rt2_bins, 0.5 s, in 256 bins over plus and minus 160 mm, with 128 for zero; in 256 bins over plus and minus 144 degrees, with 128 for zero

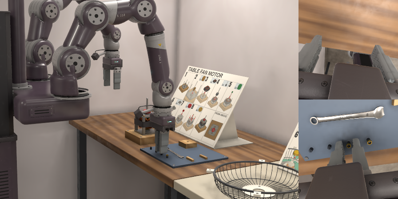R 378 -227 23, 0 0 -100, 1 -100 0, 18. L 423 290 173, 0 0 -100, 0 -100 0, 94. Base. Camera -441 -1586 493, 48 86 -18, 87 -49 2

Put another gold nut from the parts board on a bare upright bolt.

0 128 128 127 128 128 128 255 128 128 128 128 128 128 0 128 128 128
